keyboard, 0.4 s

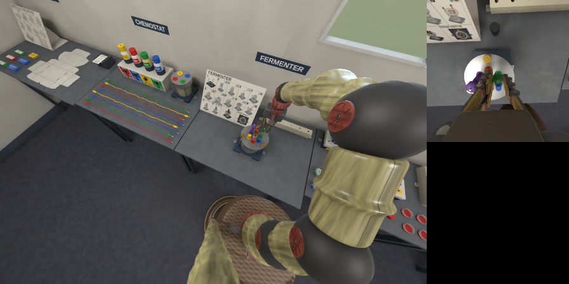R 294 715 432, 0 100 0, 90 0 -43, 24. Base. Camera 1722, 0 90 44, 100 0 0

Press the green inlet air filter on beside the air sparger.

> a1 s2 x14
